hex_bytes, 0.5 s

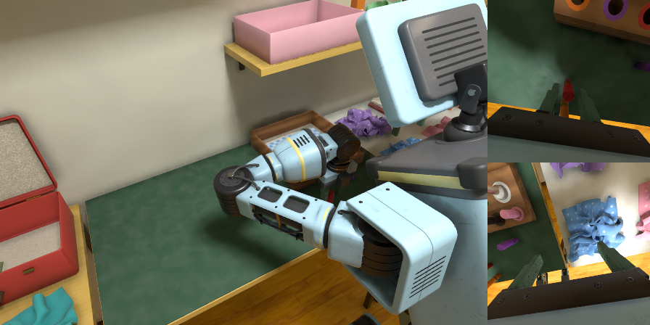R 510 601 889, -2 100 2, 90 1 44, 105. L 219 695 688, -3 100 8, 90 -1 44, 36. Base. Camera 762, -4 63 78, 100 7 0

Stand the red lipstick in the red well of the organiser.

6D795B7A97FC7E58000607F8801898800800800AB2800800800
